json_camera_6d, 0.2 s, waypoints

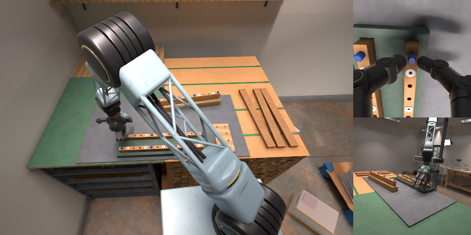R -307 94 989, 0 60 80, -4 -80 60, 14, tips 0 -20 174, 30 96 175, 0 17 177, -30 97 175. Camera 938, 0 -60 -80
{"arm": {"position": [-0.307, 0.094, 0.989], "rotation": [-0.999, 0.031, -0.029, -0.042, -0.797, 0.603], "gripper": 0.014, "thumb": [0.000, -0.020, 0.174], "index": [0.030, 0.096, 0.175], "middle": [0.000, 0.017, 0.177], "ring": [-0.030, 0.097, 0.175]}}

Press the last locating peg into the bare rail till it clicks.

{"arm": {"position": [-0.309, 0.075, 0.981], "rotation": [-0.999, 0.031, -0.029, -0.042, -0.797, 0.603], "gripper": 0.015, "thumb": [0.000, -0.020, 0.175], "index": [0.030, 0.110, 0.167], "middle": [0.000, 0.019, 0.178], "ring": [-0.030, 0.112, 0.167]}}
